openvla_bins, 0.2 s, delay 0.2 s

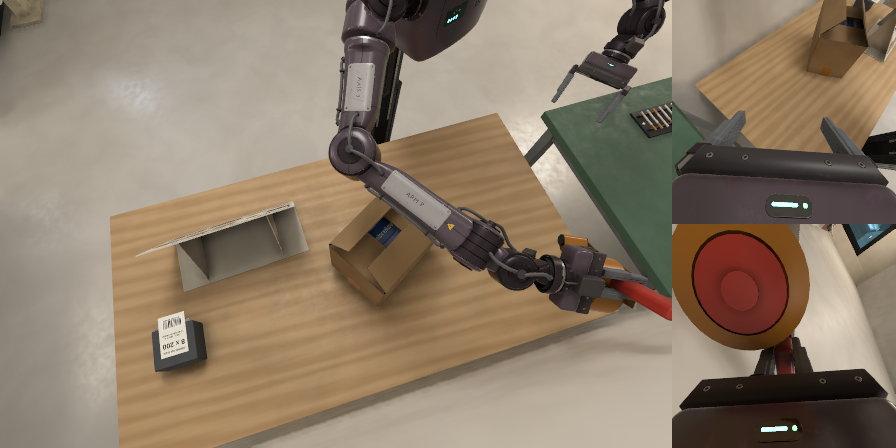R 522 110 591, 99 14 -9, 12 -97 -22, 22. L 636 -305 882, -39 81 44, -82 -52 24, 109. Base. Camera 1069, -3 -38 -92

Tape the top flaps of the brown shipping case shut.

128 127 127 129 130 129 0 127 128 128 128 128 128 254 128 128 128
